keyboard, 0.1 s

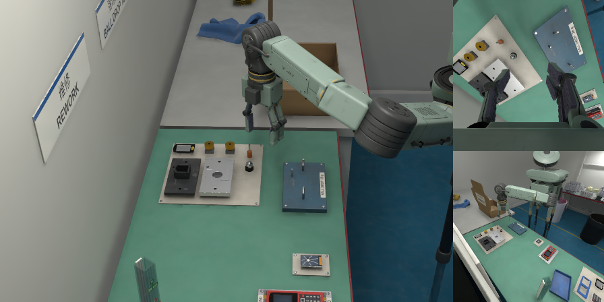R 53 912 1350, 1 100 0, 77 -1 -64, 70. Base. Camera 1059, -2 58 81, 100 4 0

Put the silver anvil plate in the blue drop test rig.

> a19 f14 s3 q7 x35
